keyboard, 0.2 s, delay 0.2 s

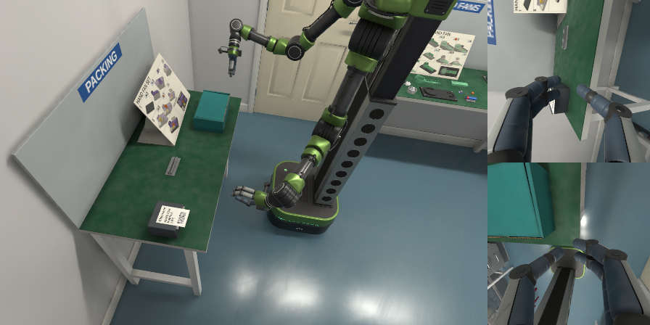R 2 916 1395, -4 98 -20, 8 21 98, 14, tips 0 -16 145, 12 14 146, -12 15 146. L 51 983 615, -87 34 35, 35 94 -3, 24, tips 0 21 145, 12 -20 146, -12 -20 146. Base. Camera 1083, 6 78 63, 100 -8 0

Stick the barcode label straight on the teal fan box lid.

R> d2 w3 x1 L> d2 r2 w2 B 13 17 -0.2
